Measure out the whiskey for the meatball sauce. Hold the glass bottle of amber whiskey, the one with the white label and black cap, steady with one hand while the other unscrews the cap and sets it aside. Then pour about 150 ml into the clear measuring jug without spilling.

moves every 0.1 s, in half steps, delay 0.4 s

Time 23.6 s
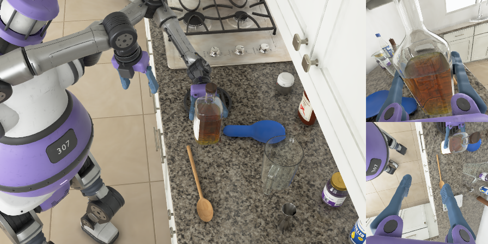C549 R477725473517597515595488471068e394685435 L528784501514503401401500486098e474751613

R516520517501512502500e522518506 L427492476500532496500
R518520517503512501500 L428486478501528493500
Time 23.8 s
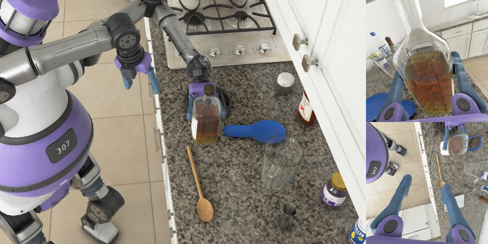C549 R478726475516597515594489468068e395686437 L525782498510510401401500490098e473750614

R516518517503512501500 L428482478504524490500
R516518517503512501500 L433480478505520487500
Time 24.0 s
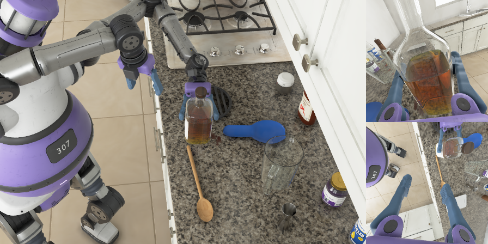C549 R481729477516597515592490462068e399688438 L515780493497513401400500503098e475751612

R512516514502510499500 L445482482504516488500
R508512510502508499500 L460484486502512488500
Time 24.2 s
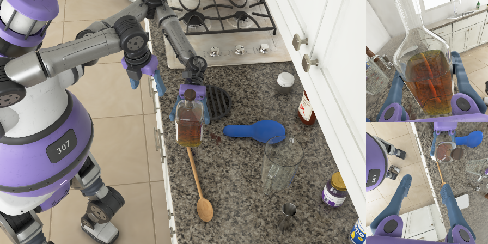C549 R483732479516598515590491458068e401690439 L508780491486513402401502515098e476752612

R504506505 L478488494
hold
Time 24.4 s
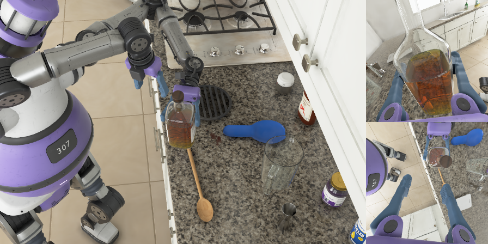C549 R484733480516598515589492455068e402691440 L502778489480515403402505521098e476752611

hold
L500496500
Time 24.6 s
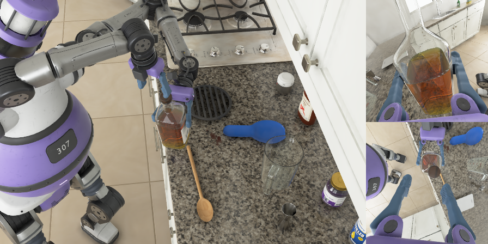C549 R486735482517597515587493451068e404692442 L495777487474518405404509528098e477752611

hold
hold
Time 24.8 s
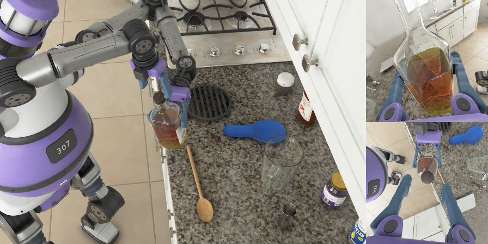C549 R487736482517597515586493449068e404693442 L492776486472519406405511530098e477752611

R496498500
L498494501
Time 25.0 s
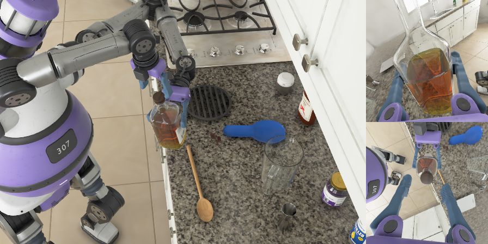C549 R487736482517597515586493449068e404693442 L493776486472519406405512530098e477752611

hold
hold
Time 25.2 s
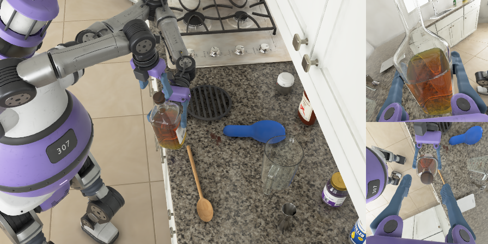C549 R487736482517597515586493449068e404693442 L493776486472519406405511530098e477752611

L498496501
hold
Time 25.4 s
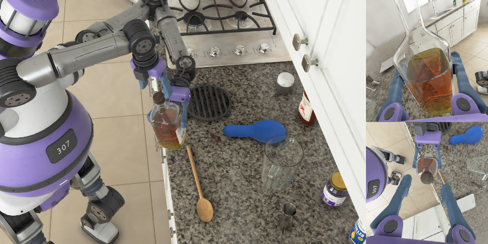C549 R486736482517597515586493450068e404693442 L493776486472519406405511530098e477752611

R498502501
R501510502
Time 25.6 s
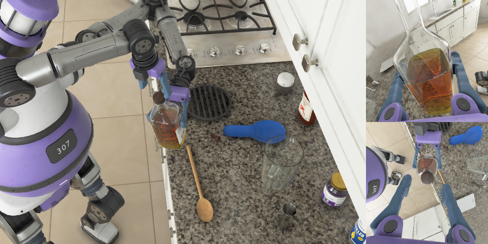C549 R486736482517597515586493450068e404692442 L492776485472519406405511530098e477752611

R503520503
R504528505
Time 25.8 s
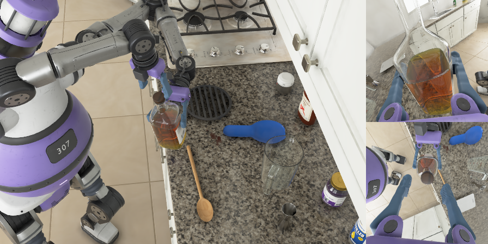C549 R486736482517597515586493450068e404692442 L492776485472519406405512530098e477752611

R502530506
R502528506
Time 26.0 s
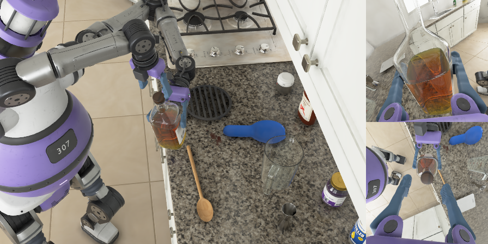C549 R486736482517597515586493450068e404692442 L492776485472519406405512530098e477752611

R504522505e510510494
R502518504e511510491
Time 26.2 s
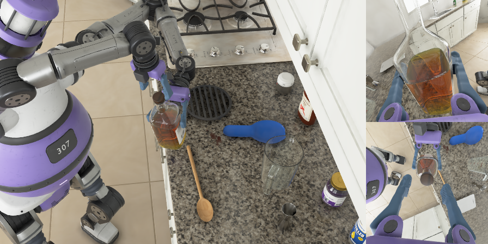C549 R487738483517597515586493450068e404693442 L492776485472519406405511530098e477752611

R501510502e506506493
R498502501e503502497
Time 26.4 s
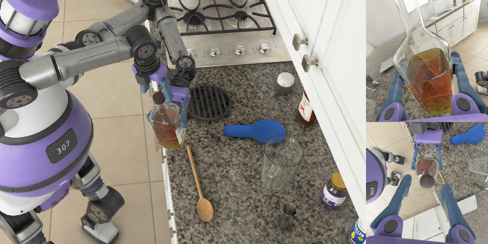C549 R487742483517597515586493449068e405694442 L492776485472519406405511530098e477752611

hold
hold
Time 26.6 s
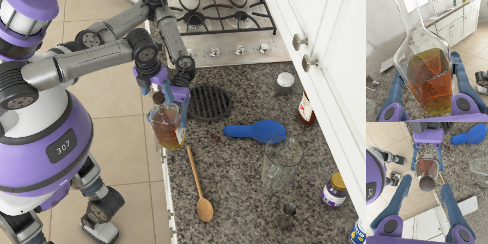C549 R488745484517597515586493450068e406695441 L492776486472519406405511530098e477752611

hold
R500500500500500500460
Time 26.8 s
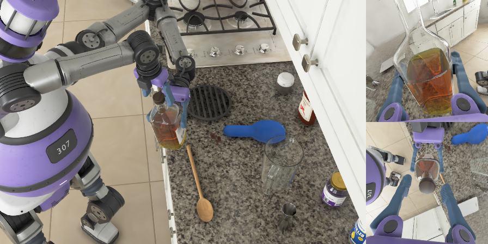C549 R488746484517597515586493450068e407695440 L492776485472519406405511530098e477752611

R498500501500500500460
R498500501500500500460
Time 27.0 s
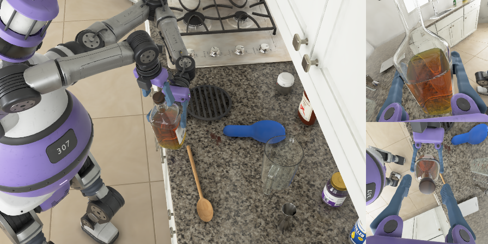C549 R488746484517597515586493450068e407695440 L492776486472519406405511530098e477752611

R498498501500500500460
R498498501500500500490
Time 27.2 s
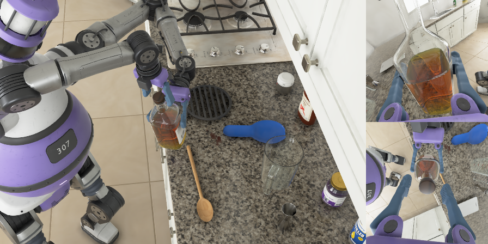C549 R488746484517597515586493450068e407696440 L492776485472519406405511530098e477752611

R498498501500500500490
R498498501500500500490
